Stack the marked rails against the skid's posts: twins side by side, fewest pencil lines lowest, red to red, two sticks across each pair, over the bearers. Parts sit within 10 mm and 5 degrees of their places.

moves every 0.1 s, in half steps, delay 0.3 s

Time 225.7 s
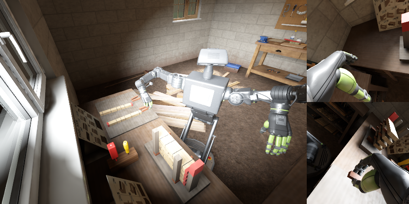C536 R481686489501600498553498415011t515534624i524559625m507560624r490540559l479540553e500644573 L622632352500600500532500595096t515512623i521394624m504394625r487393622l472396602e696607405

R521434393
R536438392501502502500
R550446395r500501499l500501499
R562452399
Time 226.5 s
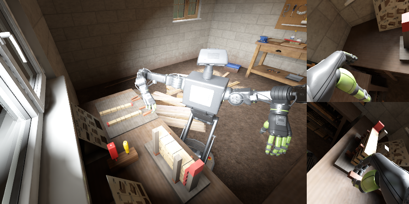C536 R493661447500600499552499415011t515534624i523560625m506560625r490542556l478542551e472633541 L622633352500600500532500595096t515512623i521394624m504394625r487393622l472396602e696607405

R578484402e494456378
R576490401e506458376
R575494399498500501500e516464374
R575498399e528468376
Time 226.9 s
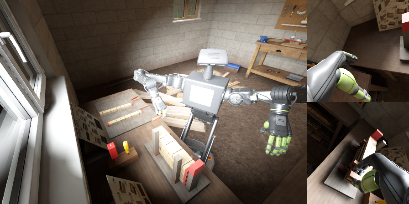C536 R510656426500600499552499415011t515534624i523560625m506560625r490542556l478542551e466624516 L622633352500600500532500595096t515512623i521394624m504394625r487393622l472396602e696607405

R571502400
R570506398
R569510399500500500500
R568510397e564494392
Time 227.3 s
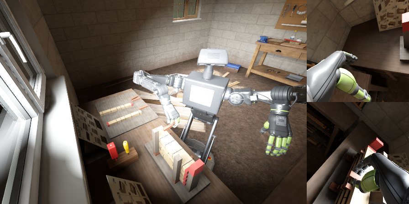C536 R529655400500600499553499415011t515534624i523560625m506560625r490542556l478542551e471615482 L622633351500600500532500595096t515512623i521394624m504394625r487393622l472396602e696607405

R565512400498500501500e569498401
R559512409e570504414
R545508432e556506438
R526504456
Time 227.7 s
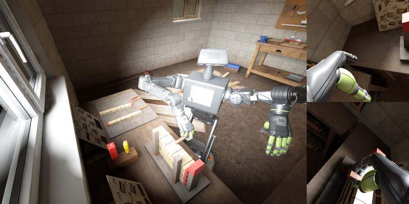C536 R543657381500600500553500415011t515534624i523559625m506561625r490542556l478542551e481614464 L622633351500600500532500595096t515512623i521394624m504394625r487393622l472396602e696607405

R508500482
hold
R497498503
hold
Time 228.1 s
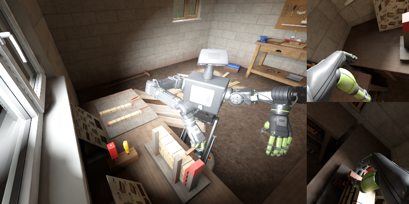C536 R552659367500600500553500415011t515534624i523559625m506561625r490542556l478542551e493614450 L622633351500600500532500595096t515512623i521394624m504394625r487393622l472396602e696607405

hold
hold
R500498504
R498498507
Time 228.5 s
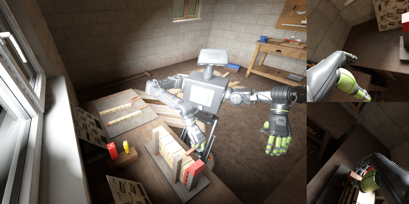C536 R552659367500600500553499415011t515534624i523559625m506561625r490542556l478542551e494615449 L622633352500600500532500595096t515512623i521394624m504394625r487393622l472396602e696607405

hold
hold
hold
R486498490
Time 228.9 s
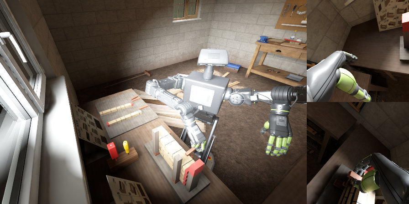C536 R552659367500600500553499415011t515534624i523559625m506561625r490542556l478542551e494615449 L622633352500600500532500595096t515512623i521394624m504394625r487393622l472396602e696607405

R472502476500498500500
R465508470
R466512472
R476516481
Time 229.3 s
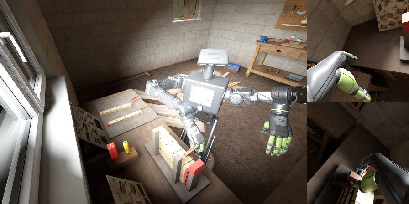C536 R549659365500600500553500415011t515534624i523559625m506561625r490542556l478542551e494616448 L622633352500600500532500595096t515512623i521394624m504394625r487393622l472396602e696607405

R486516492
R496516500
R499514503
R499508503
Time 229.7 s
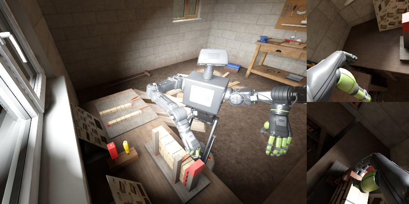C536 R544663360501600500554500416011t515534624i523559625m506560625r490542556l478542551e495621447 L622633351500600500532500595096t515512623i521394624m504394625r487393622l472396602e696607405

R499502503
hold
hold
Rt501507498i499496499m500497499
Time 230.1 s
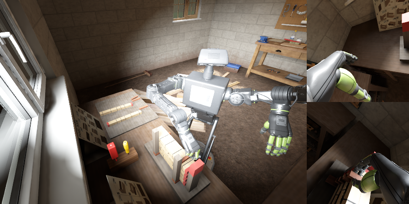C536 R544665359500600499554499416011t515534624i523560625m506560624r490542556l478542551e494622446 L622633352500600500532500595096t515512623i521394624m504394625r487393622l472396602e696607405

R499498503t500501500i500499500m500499500
Rt500498500i500502500m500502500
Rt500496500i500504500m500504500
Rm500504500
Rm500502500
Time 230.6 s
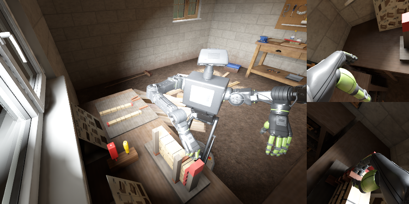C536 R544665359500600499554499416014t515532624i524560626m506561625r490542556l478542551e495622446 L622633352500600500532500595096t515512623i521394624m504394625r487393622l472396602e696607405

Ri500503500m500501500r500500503l501498502
Rt500499500m500501500r500499504l501497503
R501496504m500501501r500500505l500499504
Rr500500504l500499503
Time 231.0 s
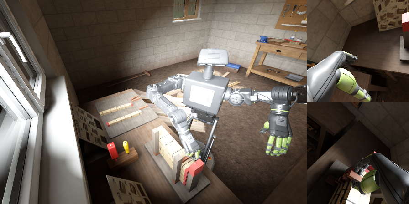C536 R544665359500600500554500416020t515529624i523564626m506564625r490542556l478542551e494622446 L622633352500600500532500595096t515512623i521394624m504394625r487393622l472396602e696607405

R500496504r500500504
Rl500500502
Rl500500502
Rr500500502
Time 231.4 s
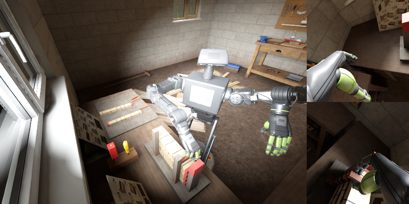C536 R544665359500600500554499416022t515529624i523566626m506565625r490542562l478539555e495622446 L622633352500600500532500595096t515512623i521394624m504394625r487393622l472396602e696607405

R501486504l501500502
R501462502r500499501e510476498
R503450514r500499501l501500502
R512456536
R505470562l500500501
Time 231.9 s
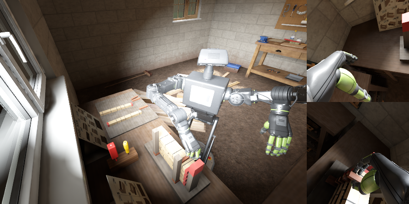C536 R544661359501600500554499416022t515528624i523566626m506565626r490541565l479539558e495619447 L622633352500600500532500595096t515512623i521394624m504394625r487393622l472396602e696607405

R481484586
R456496603
R438504607e429502594
R429506606e434504602
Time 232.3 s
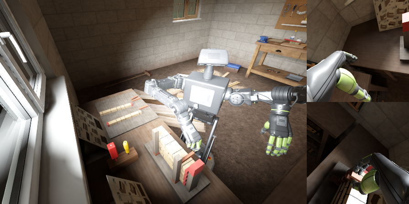C536 R545655369500600499554499416022t515528624i523566626m506565626r490541566l479539560e492615451 L622633351499600500532500595096t515512623i521394624m504394625r487393622l472396602e696607405

R429508606e440516606
R427508607e448520612
R427508607502498499500e458526614
R427510607e467528622
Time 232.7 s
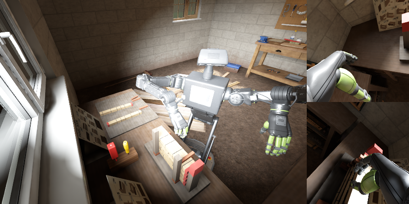C536 R531656391500600498553499415022t515528624i523566626m506565626r490541566l479539560e476615471 L622633352500600500532500595096t515512623i521394624m504394625r487393622l472396602e696607405

R430512608
R432514607502500499500
R432516609
R433520611
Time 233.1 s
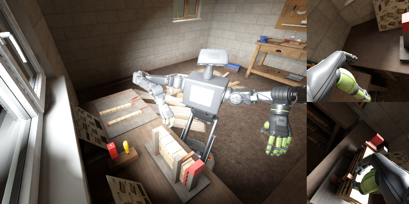C536 R516659413500600498554499416022t515528624i523566626m506565626r490541566l479539560e467620496 L622633352499600500532500595096t515512623i521394624m504394625r487393622l472396602e696608405

R437522610
R439526609
R441528610
R446530611
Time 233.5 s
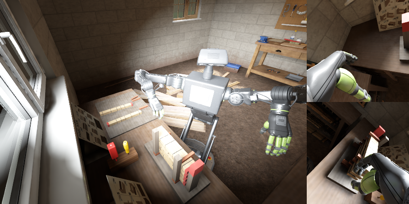C536 R501663437500600498554498416022t515528624i523566626m506565626r490541566l479539560e466629524 L622633352500600500532500595096t515512623i521394624m504394625r487393622l472396602e696607405

R448534612
R450538611e571530591
R451542608e572532577
R453542608
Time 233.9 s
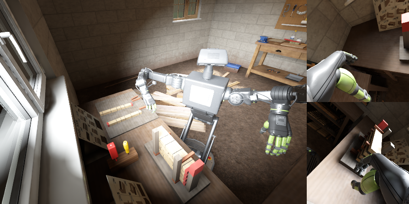C536 R489669460500600498554499416022t515528624i523566626m506565626r490541566l479539560e476636549 L622633352500600500532500595096t515512623i521394624m504394625r487393622l472396602e696607405

R457542606
R457546611502500499500
R457542611
R458538610e549514528
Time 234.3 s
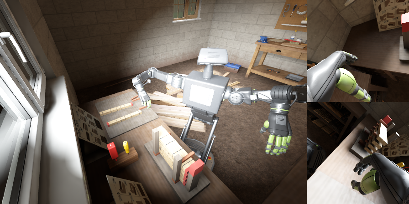C536 R478678484500600498554499416022t515528624i523566626m506565626r490541566l479539560e492642567 L622632352500600500532500595096t515512623i521394624m504394625r487393622l472396602e696607405

R459536612e543512522
R457534613e531512514
R457530613
R459528612
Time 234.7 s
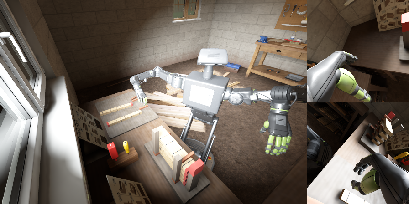C536 R469688508501600498553498415022t515528624i523566626m506565626r490541566l479539560e506645576 L622633352500600500532500595096t515512623i521394624m504394625r487393622l472396602e696607405

R460524614
R459520616
R459516616
R461518611501498502500e472480489
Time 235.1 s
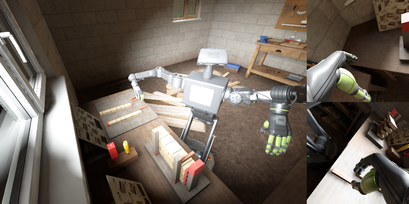C536 R460694533501600498553498415022t515528624i523566626m506565626r490541566l479539560e512647579 L622632352500600500532500595096t515512623i521394624m504394625r487393622l472396602e696607405

R464522603e464480484
R471528582
R481530546
R489524515
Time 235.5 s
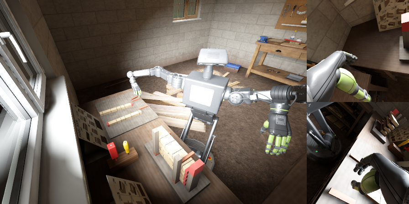C536 R452699559500600497554497416022t515528624i523566626m506565626r490541566l479539560e509645578 L622632352500600500532500595096t515512623i521394624m504394625r487393622l472396602e696607405

R496510500
hold
hold
hold
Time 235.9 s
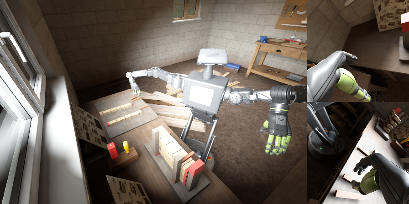C536 R449705568500600497554498416022t515528624i523566626m506565626r490541566l479539560e503645575 L622632352500600500532500595096t515512623i521394624m504394625r487393622l472396602e696607405

R499498498
R499500498
R500514496502502499500
R502526495
R502530495500502500500
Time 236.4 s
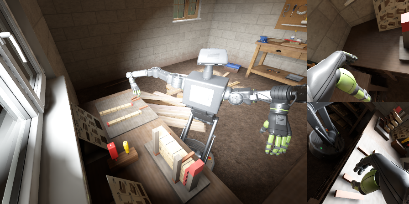C536 R448705568500600498554498416022t515528624i523566626m506565626r490541566l479539560e502645574 L622632352500600500532500595096t515512623i521394624m504394625r487393622l472396602e696607405

R500528496500502500500
R500526496
R501522497
R499516498
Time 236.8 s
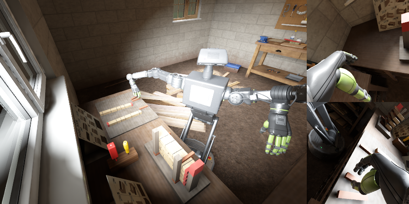C536 R449712567500600498553498415022t515528624i523566626m506565626r490541566l479539560e502647574 L622632352500600500532500595096t515512623i521394624m504394625r487393622l472396602e696607405

R499510498
R501504497
hold
hold
